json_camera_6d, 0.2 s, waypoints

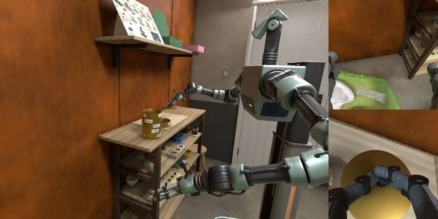R 47 -42 1559, -71 52 47, 21 -47 85, 3, tips 0 -15 144, 12 -4 143, -12 15 147. L 15 299 717, -68 37 64, 65 -11 76, 126, tips 0 75 145, 12 -74 147, -12 -74 147. Base. Camera 449, 4 -97 -22
{"right": {"position": [0.047, -0.042, 1.559], "rotation": [-0.671, -0.707, -0.225, 0.213, -0.475, 0.854], "gripper": 0.003, "thumb": [0.000, -0.015, 0.144], "index": [0.012, -0.004, 0.143], "middle": [-0.012, 0.015, 0.147]}, "left": {"position": [0.015, 0.299, 0.717], "rotation": [-0.351, -0.923, 0.161, 0.645, -0.114, 0.756], "gripper": 0.126, "thumb": [0.000, 0.075, 0.145], "index": [0.012, -0.074, 0.147], "middle": [-0.012, -0.074, 0.147]}, "base": [0.000, 0.000, 0.000]}

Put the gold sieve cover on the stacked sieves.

{"right": {"position": [0.036, -0.077, 1.510], "rotation": [-0.656, -0.684, -0.319, 0.080, -0.484, 0.872], "gripper": 0.000, "thumb": [0.000, -0.005, 0.141], "index": [0.012, -0.006, 0.142], "middle": [-0.012, 0.003, 0.142]}, "left": {"position": [0.015, 0.299, 0.717], "rotation": [-0.350, -0.923, 0.160, 0.645, -0.114, 0.756], "gripper": 0.126, "thumb": [0.000, 0.075, 0.145], "index": [0.012, -0.074, 0.147], "middle": [-0.012, -0.074, 0.147]}, "base": [0.000, 0.000, 0.000]}
